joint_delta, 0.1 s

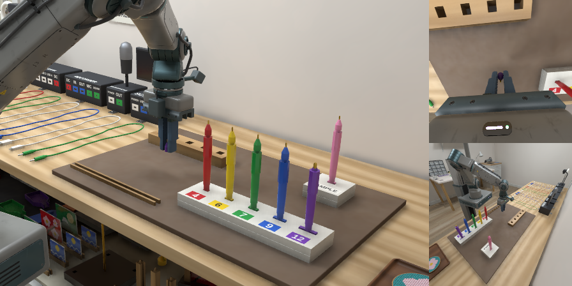R joints -113 -46 -113 108 -49 61 34, 510 -162 880, 0 0 -100, -23 -97 0, 13. Torso joints 447. Camera -398 -722 1281, 84 41 -35, 45 -89 3

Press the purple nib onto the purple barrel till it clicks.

R566511525481519533430488
